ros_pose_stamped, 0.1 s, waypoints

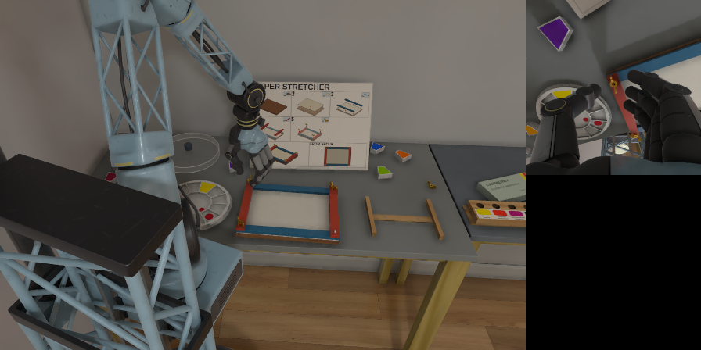R 547 44 86, 0 0 -100, -11 -99 0, 42, tips 0 -34 176, 30 32 178, 0 31 178, -30 31 178. Base. Camera -348 -398 864, 72 31 -62, 40 -92 0
pose: {position: {x: 0.5474, y: 0.0440, z: 0.0863}, orientation: {x: -0.998, y: 0.056, z: -0.002, w: 0.001}}
gripper: {position: 0.0417}
thumb: {thumb_x: 0.0000, thumb_y: -0.0336, thumb_z: 0.1761}
index: {index_x: 0.0303, index_y: 0.0316, index_z: 0.1779}
middle: {middle_x: 0.0000, middle_y: 0.0314, middle_z: 0.1779}
ring: {ring_x: -0.0303, ring_y: 0.0314, ring_z: 0.1780}
base: {forward: 0.0000, left: 0.0000, turn_left: 0.000}

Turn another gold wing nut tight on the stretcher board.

pose: {position: {x: 0.5485, y: 0.0430, z: 0.0877}, orientation: {x: -0.999, y: 0.051, z: -0.001, w: 0.001}}
gripper: {position: 0.0416}
thumb: {thumb_x: 0.0000, thumb_y: -0.0338, thumb_z: 0.1760}
index: {index_x: 0.0303, index_y: 0.0318, index_z: 0.1778}
middle: {middle_x: 0.0000, middle_y: 0.0309, middle_z: 0.1778}
ring: {ring_x: -0.0303, ring_y: 0.0317, ring_z: 0.1779}
base: {forward: 0.0001, left: 0.0000, turn_left: 0.000}
